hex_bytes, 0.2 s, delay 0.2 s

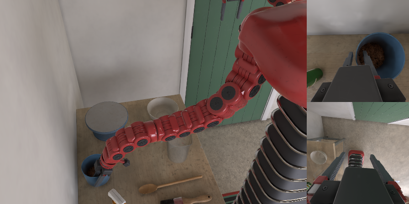R 406 735 1418, 0 100 0, 98 0 21, 80. L -253 1109 662, -44 90 -6, -26 -6 96, 32. Camera 2047, 0 69 72, 100 0 0

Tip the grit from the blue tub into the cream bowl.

8008008008008008000007F78037FE80C806809FFF
